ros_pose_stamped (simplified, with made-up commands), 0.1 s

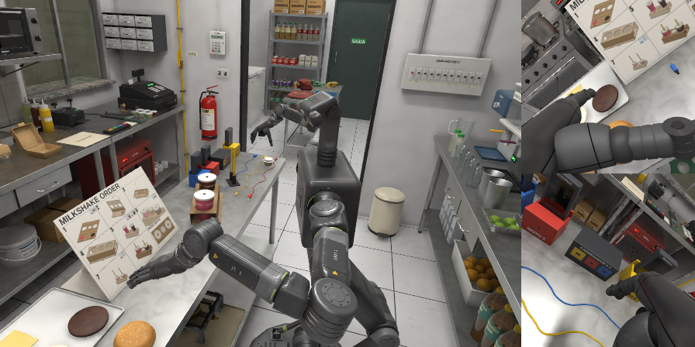R 213 -788 1045, 0 0 -100, 94 -35 0, 96, tips 15 -12 123, 24 102 126, 6 106 125, -10 40 66, -21 39 59. L 435 375 1052, 0 0 -100, -97 26 0, 96, tips 115 7 57, 26 -141 100, 5 -153 102, -17 -145 98, -38 -123 84. Base. Camera 221 1055 1709, 0 -91 -42, -100 -1 4
right_pose: {position: {x: 0.2127, y: -0.7877, z: 1.0453}, orientation: {x: -0.822, y: -0.570, z: 0.002, w: 0.000}}
right_gripper: {position: 0.0960}
right_thumb: {thumb_x: 0.0154, thumb_y: -0.0120, thumb_z: 0.1231}
right_index: {index_x: 0.0235, index_y: 0.1017, index_z: 0.1256}
right_middle: {middle_x: 0.0061, middle_y: 0.1062, middle_z: 0.1254}
right_ring: {ring_x: -0.0096, ring_y: 0.0400, ring_z: 0.0658}
right_little: {little_x: -0.0214, little_y: 0.0389, little_z: 0.0591}
left_pose: {position: {x: 0.4347, y: 0.3754, z: 1.0523}, orientation: {x: 0.608, y: -0.794, z: 0.000, w: 0.001}}
left_gripper: {position: 0.0960}
left_thumb: {thumb_x: 0.1155, thumb_y: 0.0075, thumb_z: 0.0570}
left_index: {index_x: 0.0260, index_y: -0.1408, index_z: 0.1002}
left_middle: {middle_x: 0.0047, middle_y: -0.1533, middle_z: 0.1018}
left_ring: {ring_x: -0.0175, ring_y: -0.1449, ring_z: 0.0976}
left_little: {little_x: -0.0380, little_y: -0.1228, little_z: 0.0845}
base: {forward: 0.0000, left: 0.0000, turn_left: 0.000}

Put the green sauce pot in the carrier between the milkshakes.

right_pose: {position: {x: 0.1918, y: -0.8208, z: 1.0049}, orientation: {x: -0.831, y: -0.556, z: 0.002, w: 0.001}}
right_thumb: {thumb_x: 0.0151, thumb_y: -0.0123, thumb_z: 0.1229}
right_index: {index_x: 0.0231, index_y: 0.1054, index_z: 0.1241}
right_middle: {middle_x: 0.0061, middle_y: 0.1068, middle_z: 0.1256}
right_ring: {ring_x: -0.0096, ring_y: 0.0400, ring_z: 0.0656}
right_little: {little_x: -0.0212, little_y: 0.0391, little_z: 0.0588}
left_pose: {position: {x: 0.4348, y: 0.3754, z: 1.0523}, orientation: {x: 0.608, y: -0.794, z: -0.001, w: 0.001}}
left_thumb: {thumb_x: 0.1154, thumb_y: 0.0083, thumb_z: 0.0571}
left_index: {index_x: 0.0259, index_y: -0.1415, index_z: 0.0997}
left_middle: {middle_x: 0.0043, middle_y: -0.1537, middle_z: 0.1014}
left_ring: {ring_x: -0.0173, ring_y: -0.1452, ring_z: 0.0975}
left_little: {little_x: -0.0377, little_y: -0.1235, little_z: 0.0849}
